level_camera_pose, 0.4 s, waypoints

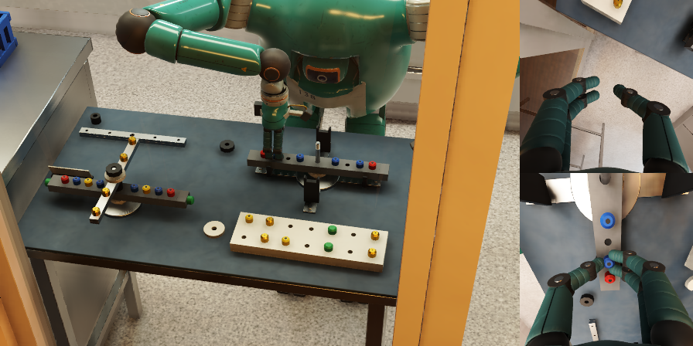R -7 1242 1473, 0 100 -1, -21 -1 -98, 4, tips 0 -11 144, 12 11 145, -12 10 145. L 328 1151 1237, -1 100 -4, -16 3 99, 19, tips 0 19 145, 12 -17 147, -12 -17 146. Base. Camera 1303, -2 66 75, 100 4 0
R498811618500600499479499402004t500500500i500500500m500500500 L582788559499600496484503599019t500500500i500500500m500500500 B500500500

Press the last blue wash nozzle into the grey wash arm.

R498811618500600499479499402009t500497500i500503500m500504500 L582788559499600497484503599019
